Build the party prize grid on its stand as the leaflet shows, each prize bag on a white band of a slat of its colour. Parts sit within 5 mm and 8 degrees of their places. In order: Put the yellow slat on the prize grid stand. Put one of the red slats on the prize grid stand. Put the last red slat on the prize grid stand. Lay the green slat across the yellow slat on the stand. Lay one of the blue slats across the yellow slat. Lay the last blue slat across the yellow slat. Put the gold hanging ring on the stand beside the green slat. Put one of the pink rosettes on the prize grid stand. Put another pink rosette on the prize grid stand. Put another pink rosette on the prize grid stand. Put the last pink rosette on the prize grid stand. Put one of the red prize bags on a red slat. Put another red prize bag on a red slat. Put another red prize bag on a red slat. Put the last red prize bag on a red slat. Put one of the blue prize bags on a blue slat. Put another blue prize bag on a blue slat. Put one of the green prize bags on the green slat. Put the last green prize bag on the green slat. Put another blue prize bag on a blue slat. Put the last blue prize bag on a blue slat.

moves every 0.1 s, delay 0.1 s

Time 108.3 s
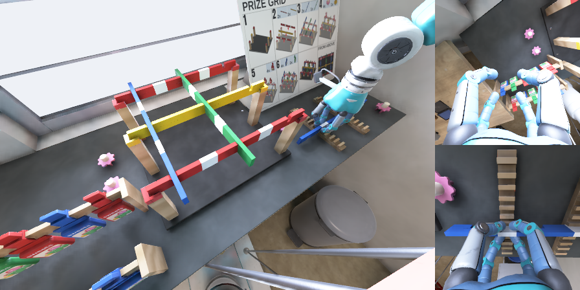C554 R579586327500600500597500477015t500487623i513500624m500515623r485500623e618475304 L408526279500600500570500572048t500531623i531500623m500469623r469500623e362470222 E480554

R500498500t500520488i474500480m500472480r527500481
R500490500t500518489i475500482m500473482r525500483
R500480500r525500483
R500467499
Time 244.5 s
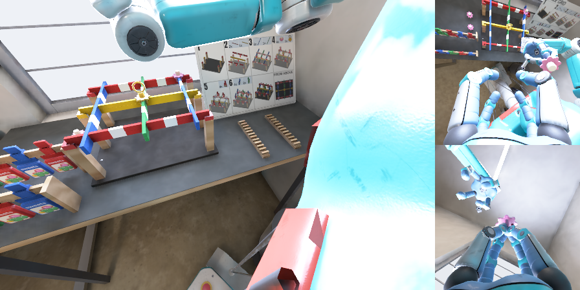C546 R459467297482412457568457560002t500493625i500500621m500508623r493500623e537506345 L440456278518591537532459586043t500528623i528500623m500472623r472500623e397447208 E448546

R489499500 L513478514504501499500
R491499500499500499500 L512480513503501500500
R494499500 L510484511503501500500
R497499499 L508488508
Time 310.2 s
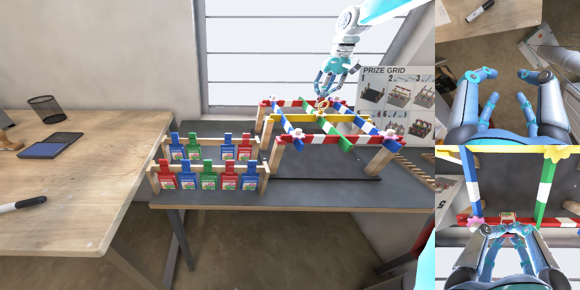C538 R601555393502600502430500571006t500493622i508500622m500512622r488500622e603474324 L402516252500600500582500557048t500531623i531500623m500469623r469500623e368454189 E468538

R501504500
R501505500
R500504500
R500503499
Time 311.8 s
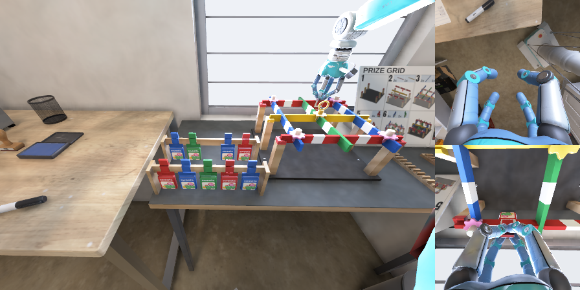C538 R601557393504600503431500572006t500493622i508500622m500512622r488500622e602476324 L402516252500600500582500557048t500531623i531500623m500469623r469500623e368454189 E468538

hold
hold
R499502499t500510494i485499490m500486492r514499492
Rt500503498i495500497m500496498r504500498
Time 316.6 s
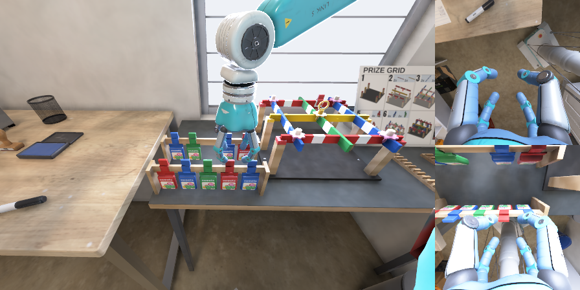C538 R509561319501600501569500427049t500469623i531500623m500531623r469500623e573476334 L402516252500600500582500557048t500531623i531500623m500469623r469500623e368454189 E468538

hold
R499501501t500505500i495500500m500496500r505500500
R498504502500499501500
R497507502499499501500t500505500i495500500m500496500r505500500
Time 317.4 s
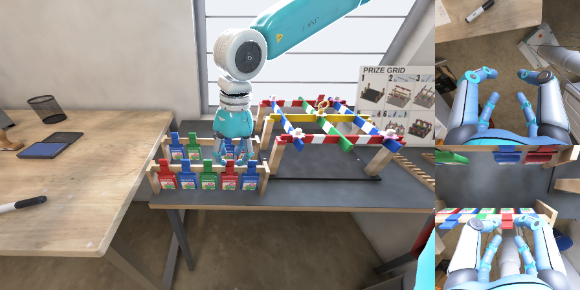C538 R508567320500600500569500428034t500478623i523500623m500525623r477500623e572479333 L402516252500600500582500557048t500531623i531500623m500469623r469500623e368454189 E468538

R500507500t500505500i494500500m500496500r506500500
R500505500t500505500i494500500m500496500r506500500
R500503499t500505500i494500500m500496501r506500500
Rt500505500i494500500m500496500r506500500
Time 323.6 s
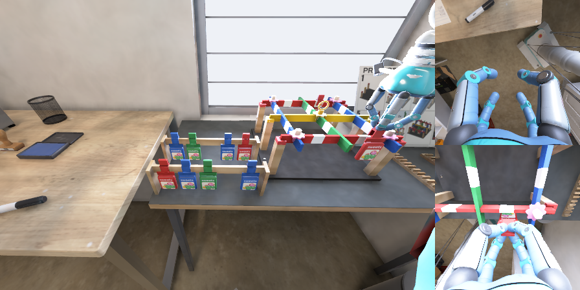C538 R599550330500600495570496429006t500491623i509500623m500511622r490500623e631447288 L402516252500600500582500557048t500531623i531500623m500469623r469500623e368454189 E468538

R500501505501500500500i477497485m501480487r522497486
R499501505502500500500i477497484r522497485
R499501504i477497484r522497485
R500501504501500501500i477497485m501480487r522497486
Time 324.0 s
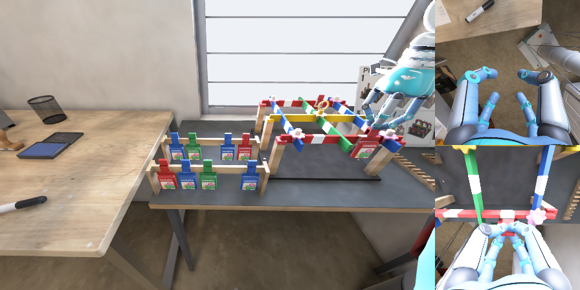C538 R599551332500600497570498429006t500491623i509500623m500511622r490500623e630448290 L402516252500600500582500557048t500531623i531500623m500469623r469500623e368454189 E468538

R500501505501500501500i477497485m501480487r522497486
R500502504501500500500i477497485m501480487r522497486
R500503503i477497485m501480487r522497486
R500504501i477497485m501480487r522497486
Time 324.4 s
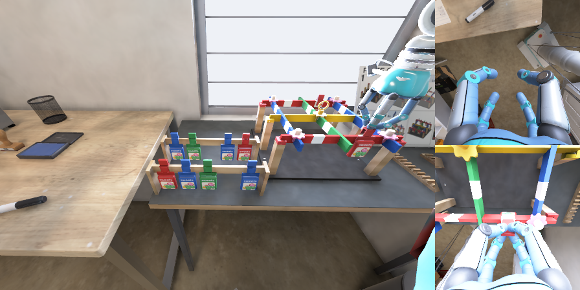C538 R599552334499600498570499429006t500491623i509500623m500511622r490500623e630449291 L402516252500600500582500557048t500531623i531500623m500469623r469500623e368454189 E468538

R500504500i477497485m501480487r522497486
R500504499i477497485m501480487r522497486
R500505499i477497484m501480487r522497486
R501505499501500500500i477497484m501480487r522497486
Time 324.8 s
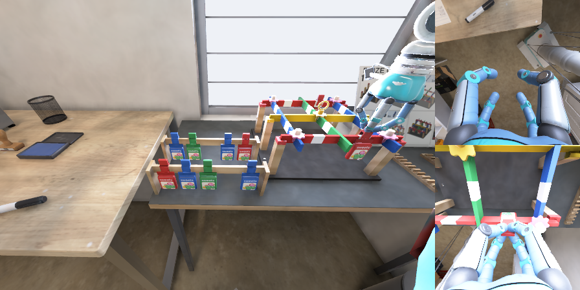C538 R599555334499600498570499429006t500491623i509500623m500511622r490500623e629449293 L402516252500600500582500557048t500531623i531500623m500469623r469500623e368454189 E468538

R501504499i477497485m501480487r522497486
R500504499i477497485m501480487r522497486
R500505500i477497485m501480487r522497486
R501504500i477497485m501480487r522497486
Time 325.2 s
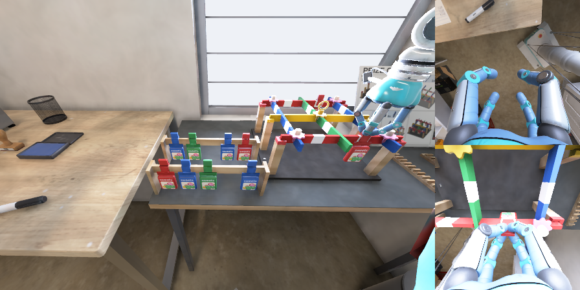C538 R599557334499600499570500429006t500491623i509500623m500511622r490500623e629450294 L402516252500600500582500557048t500531623i531500623m500469623r469500623e368454189 E468538

R500499500i477497485m501480487r522497486
Ri477497485m501480487r522497486
R501499500i477497485m501480487r522497486
Ri477497485m501480487r522497486
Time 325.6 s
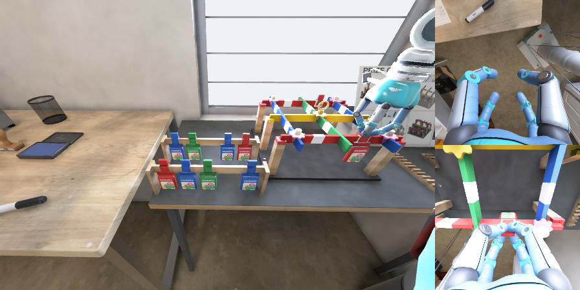C538 R598557334499600499570500429006t500491623i509500623m500511622r490500623e628450294 L402516252500600500582500557048t500531623i531500623m500469623r469500623e368454189 E468538

Ri477497485m501480487r522497486
Ri477497484m501480487r522497486
Rt500513492i480498487m501483489r519498488
Rt500505497i491499495m500492496r508499496
R500500500t500499500i501500500m500501500r499500500
Rt500498500i502500500m500502500r498500500
Rt500497500i503500500m500503500r497500500
Rt500496500i503500500m500503500r497500500
R501499499t500489500i512500500m500511500r490500500
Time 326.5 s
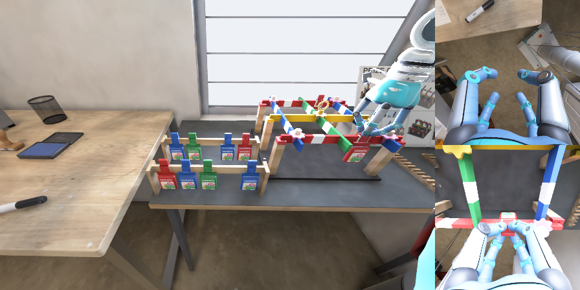C538 R599557334499600499570500429012t500488623i511500624m500513623r487500623e628450295 L402516252500600500582500557048t500531623i531500623m500469623r469500623e368454189 E468538

Ri513500499m500511500r490500499
Rt500494500m500507500r493500500
R500499500i504500500m500501500r497500500
R500498500t500497500i503500500m500502500r497500500
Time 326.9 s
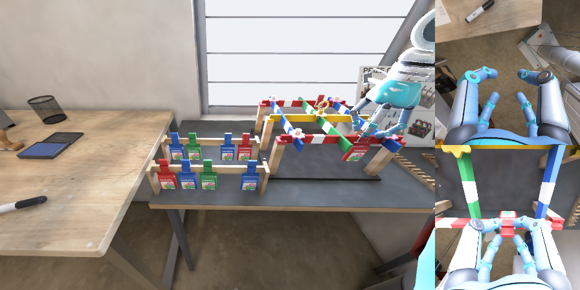C538 R599557334499600499570500429031t500478623i522500623m500523623r478500623e628450294 L402516252500600500582500557048t500531623i531500623m500469623r469500623e368454189 E468538

R500492500t500491500i508500500m500508500r491500500
R499483500i507500500
R492476501
R481474502
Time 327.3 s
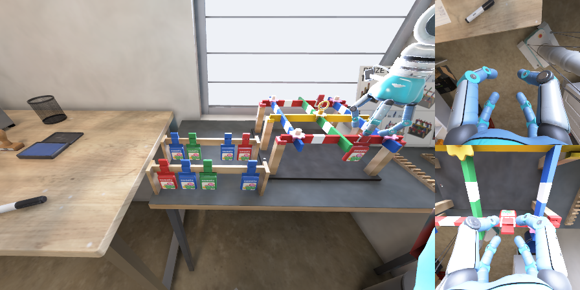C538 R599554334499600499570500429044t500471623i528500623m500528623r472500623e629449292 L402516252500600500582500557048t500531623i531500623m500469623r469500623e368454189 E468538

R465482506
R450493509
R443500511
R442501512
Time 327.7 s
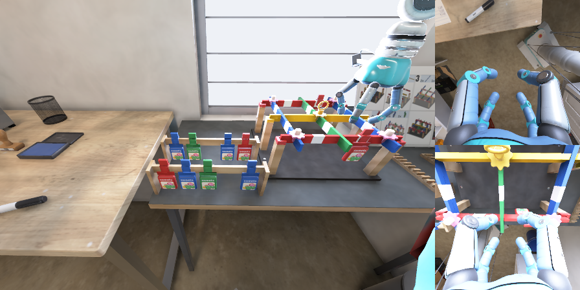C538 R584547337499600499570500429048t500469623i530500623m500531623r469500623e627450297 L402516252500600500582500557048t500531623i531500623m500469623r469500623e368454189 E468538

R441501511500501500500
R441501510e464514539
R442501511
R442501512500500500500
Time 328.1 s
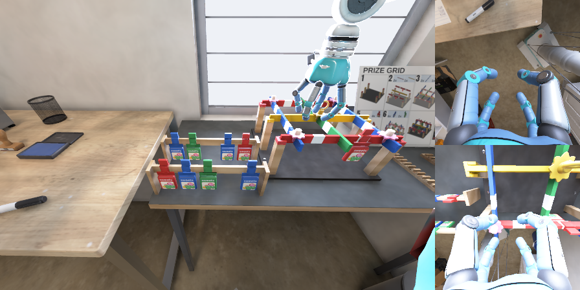C538 R558548343499600499570500428048t500469623i531500623m500531623r469500623e614457314 L402516252500600500582500557048t500531623i531500623m500469623r469500623e368454189 E468538

R443502511
R443504511
R455514508
R471526505
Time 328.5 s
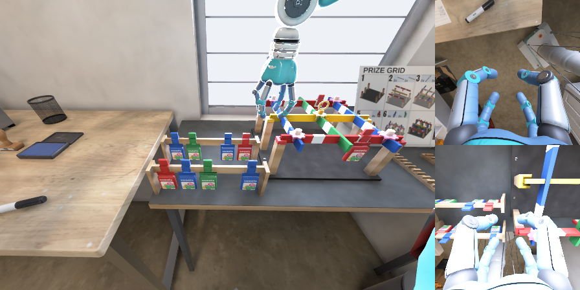C538 R533550348500600499569500428048t500469623i531500623m500531623r469500623e595463327 L402516252500600500582500557048t500531623i531500623m500469623r469500623e368454189 E468538

R487527502
R496520501
R500511500501501500500
R501504499
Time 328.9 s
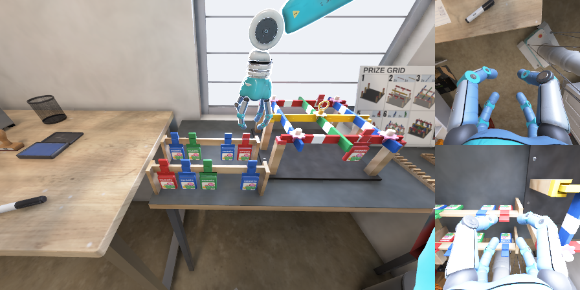C538 R525560350500600499570500428048t500469623i531500623m500531623r469500623e586471331 L402516252500600500582500557048t500531623i531500623m500469623r469500623e368454189 E468538

R501500499500500500500
hold
hold
R499501499t500502500i498500500m500498500r502500500
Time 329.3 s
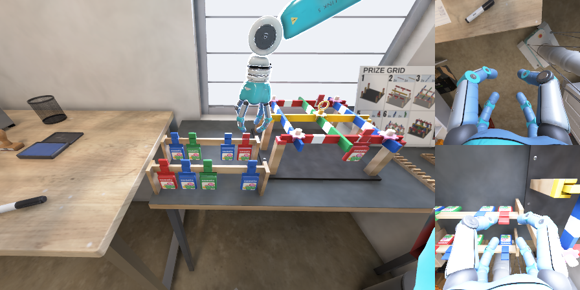C538 R525562350500600500569500428048t500469623i531500623m500531623r469500623e585471331 L402516252500600500582500557048t500531623i531500623m500469623r469500623e368454189 E468538

R498504499t500505500i496500500m500496500r505500500e496501501
R497507500e493501502
R497509500501499500500t500505500i496500500m500496500r505500500e495504501
R498510499t500505500i496500500m500496500r505500500
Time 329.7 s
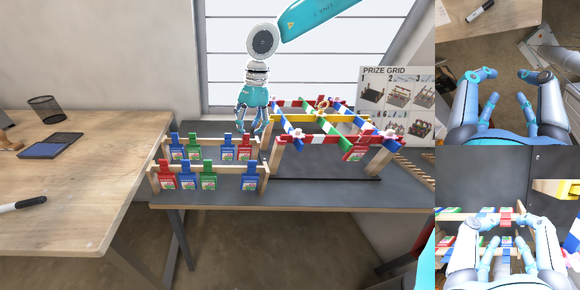C538 R524564350500600500569500428041t500474623i527500623m500528623r473500623e584471332 L402516252500600500582500557048t500531623i531500623m500469623r469500623e368453189 E468538

R499509500t500505500i496500500m500496500r505500500
R500510499t500505500i496500500m500496500r505500500
R500507499t500505500i496500500m500496500r505500500
R501505499t500505500i496500500m500496500r505500500
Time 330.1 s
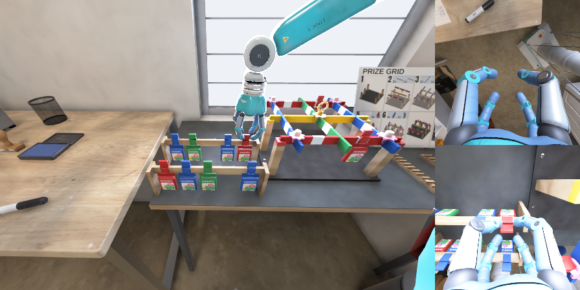C538 R523570350500600500570500428030t500480623i523500623m500523623r478500623e582476332 L402517252500600500582500557048t500531623i531500623m500469623r469500623e368454189 E468538

R501503500t500505500i496500500m500496500r505500500
Rt500505500i496500500m500496500r505500500
R500499499t500505500i496500500m500496500r505500500
Rt500505500i496500500m500496500r505500500
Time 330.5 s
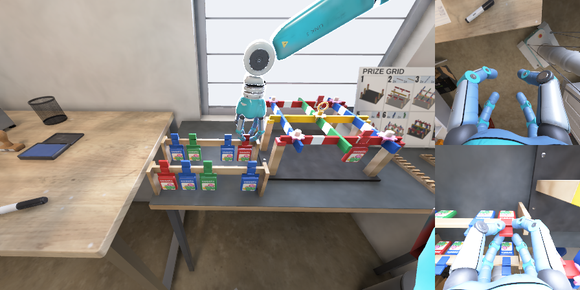C538 R523572350500600500570500428019t500486623i518500623m500519623r484500623e582477332 L402517252500600500582500557048t500531623i531500623m500469623r469500623e368454189 E468538

Rt500505500i496500500m500495500r505500500
Rt500502500i495500500m500495500r506500500
Rt500500499i495500500m500495500r501500499
Rt500499499i495500500m500495500
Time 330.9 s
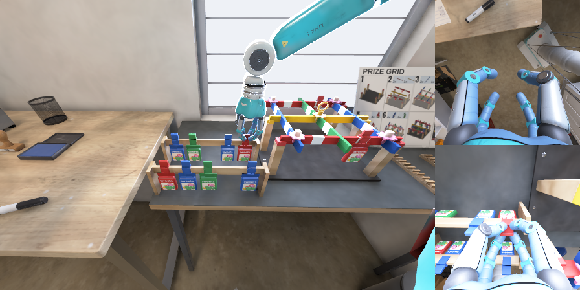C538 R523571350500600500570500428012t500489624i514500623m500514623r488500624e582477332 L402517252500600500582500557048t500531623i531500623m500469623r469500623e368454189 E468538

Ri495500500m500495500
Rt500504499i496500498m500496498r506500498
Rt500510495i488500493m500488493r515500493
R500498499t500515491i481500487m500480487r522500487
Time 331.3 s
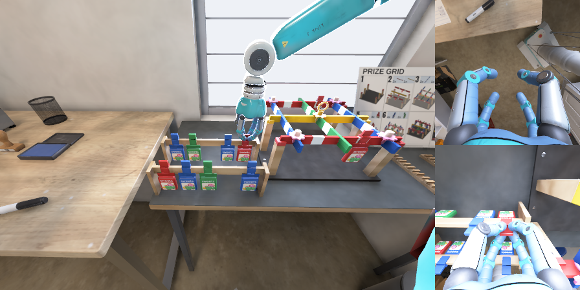C538 R523571350500600500570500428009t500489623i511500623m500512624r488500623e582477332 L402517252500600500582500557048t500531623i531500623m500469623r469500623e368454189 E468538

R500493499t500516490i479500485m500479485r523500485
R500487500t500515491i480500486r521500486
R500483499i480500487m500480487
R501482499r521500487
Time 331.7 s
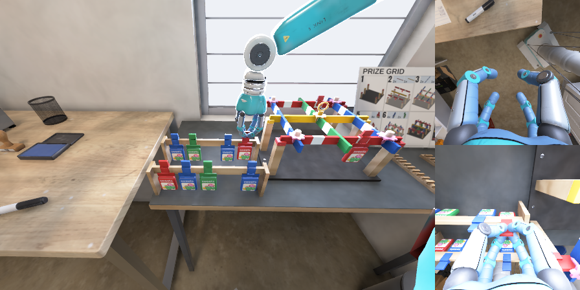C538 R523568350500600500570500428006t500491622i510500622m500510622r490500622e582476332 L402517252500600500582500557048t500531623i531500623m500469623r469500623e368454189 E468538

R501477496
R500469493
R501458492
R503449493
